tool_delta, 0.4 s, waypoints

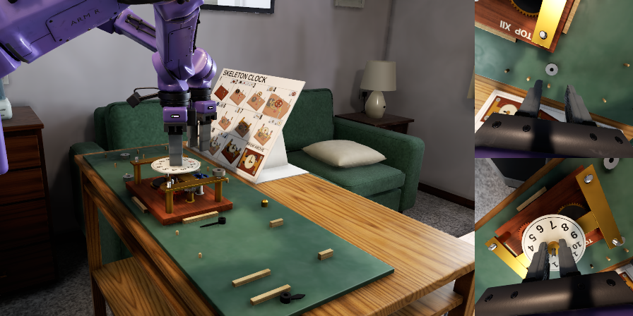R -132 275 866, 0 100 0, -17 0 99, 20. L -98 293 1053, 0 100 -1, -70 0 72, 40. Base. Camera 1179, 1 30 95, 100 -3 0

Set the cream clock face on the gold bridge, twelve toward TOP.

R500500509500500500480 L500500500 B500500500
